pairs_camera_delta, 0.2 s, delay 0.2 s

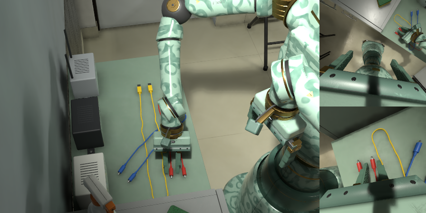R 38 195 1240, 1 93 38, -100 1 0, 24. L 241 78 880, 0 62 79, -46 -70 55, 110. Base. Camera 1893, 0 -62 -79

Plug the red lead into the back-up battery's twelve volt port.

R: position x=+0 y=+4 z=+2 rotation rx=+0.0 ry=+0.1 rz=+0.0 grip=+1 | L: position x=+0 y=+0 z=+0 | base forward=+0 left=+0 turn_left=+0.0
